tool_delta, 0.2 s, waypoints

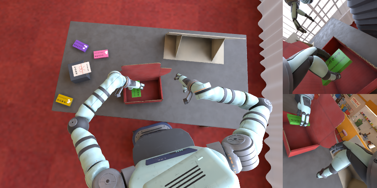R 201 903 245, 0 100 0, -50 0 87, 75, tips 13 -4 105, 18 83 105, 3 83 105. L -50 998 248, 0 100 0, -100 0 -8, 51, tips 14 -7 105, 18 -70 105, 4 -71 105. Base. Camera 1886, -2 98 21, 100 2 0

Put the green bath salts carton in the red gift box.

R500500500t500500500i500500500m500500500 L500501534500500500485t501487499i500508499m500504499 B500500500
